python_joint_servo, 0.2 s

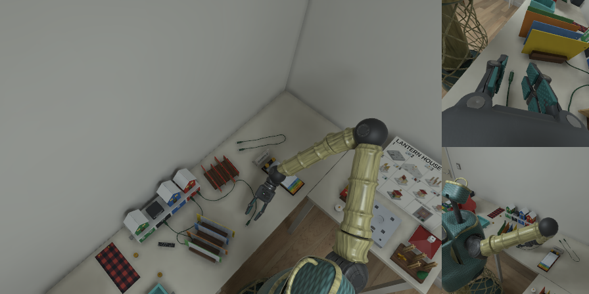R joints 131 40 13 126 14 -41 43, 489 -137 79, -31 78 -54, 93 37 0, 40. Torso joints 606. Camera 165 253 1568, 42 -27 -87, -53 -85 0
arm.servo_j([2.288, 0.705, 0.234, 2.196, 0.250, -0.708, 0.758])
arm.gripper.move(0.040)
torso.move(0.606)

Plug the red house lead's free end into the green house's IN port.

arm.servo_j([2.217, 0.704, 0.264, 2.189, 0.252, -0.660, 0.727])
arm.gripper.move(0.032)
torso.move(0.615)
